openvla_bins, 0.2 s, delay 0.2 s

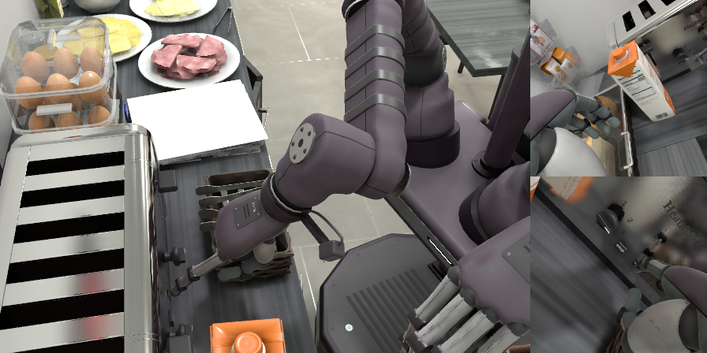R -12 135 798, 9 57 82, -98 21 -3, 0, tips 27 84 95, 26 155 114, 6 32 67, -9 29 61, -20 28 59. L 197 146 545, 0 72 70, 90 -30 31, 114, tips 15 24 137, 21 -109 141, 4 -109 140, -13 -110 136, -28 -111 118. Camera 710, 0 -72 -70

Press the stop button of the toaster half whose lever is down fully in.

137 125 127 128 128 128 0 128 128 128 128 129 126 128 128 128 128 128 128 128 128 128 127 128 128 128 128 128 255 128 128 128 128 128 128 128 128 128 128 128 128 128 128 128
